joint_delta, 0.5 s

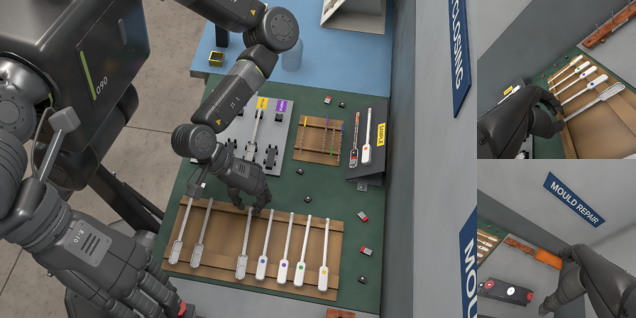R joints 40 111 -9 125 105 -73 31, 311 -384 494, 0 0 -100, 100 0 0, 96, tips 15 -12 123, 21 106 124, 4 106 125, -13 107 122, -28 104 102. L joints 54 19 -107 115 11 -99 116, 316 29 57, 4 1 -100, -98 -21 -4, 15, tips 15 -32 125, 24 -61 126, 6 -62 126, -10 -40 66, -21 -39 59. Torso joints 380. Base. Camera 532 -590 1102, -22 56 -80, 93 36 0

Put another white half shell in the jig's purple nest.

R498500501502499501502500 L486384522358521523482501t500500500i500499500m500500500r500500500l500500500 B500500500
